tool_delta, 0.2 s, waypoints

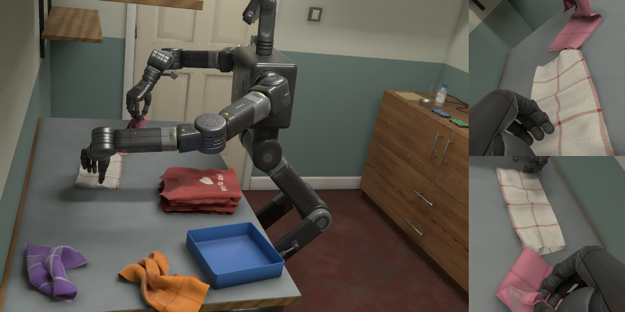R -270 661 1785, 6 100 7, -63 9 -77, 0, tips 17 42 122, 21 57 125, 4 57 124, -12 54 122, -28 55 110. L -335 739 1420, -7 98 16, 39 18 -90, 38, tips 15 -20 125, 21 -73 125, 4 -73 125, -12 -74 122, -28 -76 109. Base. Camera 784, 5 40 92, 99 -13 0

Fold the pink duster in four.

R500514499501499500500t500506498i500494498m500497499r500500500l500502500 L500500500500500499500t500500500i500500500m500500500r500500500l500500500 B500500500
